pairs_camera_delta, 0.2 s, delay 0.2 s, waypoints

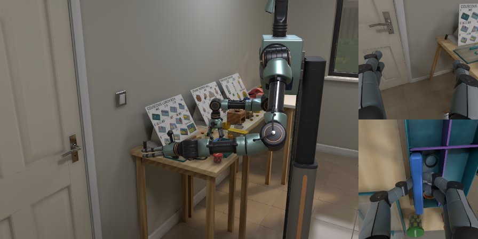R 228 134 2079, 3 96 27, 84 12 -52, 13, tips 0 -17 144, 12 13 146, -12 13 146. L -93 137 1496, -60 9 79, 78 -16 61, 126, tips 0 75 145, 12 -74 147, -12 -74 147. Base. Camera 1661, -1 -95 -30

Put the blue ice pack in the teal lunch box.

R: position x=+0 y=+2 z=+1 rotation rx=+0.0 ry=+0.0 rz=+0.1 grip=-13 thumb thumb_x=+0 thumb_y=+12 thumb_z=-5 index index_x=+0 index_y=-10 index_z=-4 middle middle_x=+0 middle_y=-10 middle_z=-4 | L: position x=+0 y=+0 z=+0 rotation rx=+0.0 ry=+0.0 rz=+0.1 | base forward=+0 left=-1 turn_left=+0.0
